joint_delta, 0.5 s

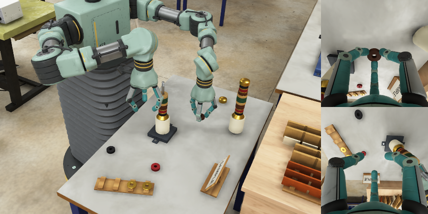R joints 103 40 -88 99 -121 122 125, 500 -203 216, 0 1 -100, 28 96 1, 56, tips 0 -36 146, 31 18 146, -31 18 146. L joints 91 10 -98 68 -117 99 77, 585 34 68, 0 0 -100, 64 76 0, 28, tips 0 21 146, 19 -12 146, -19 -11 145. Torso joints 294. Base. Camera 1112 -852 888, -51 61 -61, 76 65 1

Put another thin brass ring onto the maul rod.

R415576482390450429541501t500500500i499500500m501500500 L609460545537525619521485t500489495i486509493m514508493 B500500500
